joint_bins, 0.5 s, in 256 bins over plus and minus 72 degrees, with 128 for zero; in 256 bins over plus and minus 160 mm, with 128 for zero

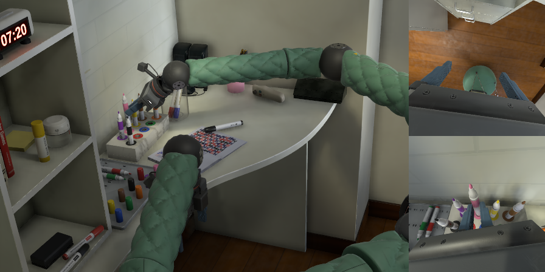R joints 88 44 -86 81 62 -44 28, 1078 -285 878, 77 19 -61, 30 -95 8, 15. L joints 88 53 -80 126 94 -98 74, 614 187 866, 0 0 -100, 0 -100 0, 110. Torso joints 462. Base. Camera 8 1191 1768, 42 -77 -49, -89 -45 -7

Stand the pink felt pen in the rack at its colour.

128 128 128 128 128 128 128 0 128 128 128 128 128 128 128 255 128 128 128 128
